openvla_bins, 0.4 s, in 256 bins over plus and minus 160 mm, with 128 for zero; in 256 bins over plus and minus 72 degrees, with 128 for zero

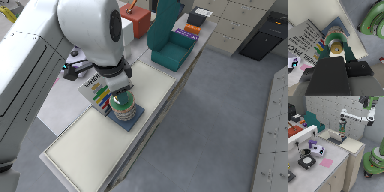R -78 -7 387, 0 50 87, 47 77 -44, 47. Base. Head 8 60. Camera 520, 0 -50 -87

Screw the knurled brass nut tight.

128 128 128 127 83 50 129 128 128 128 128 128
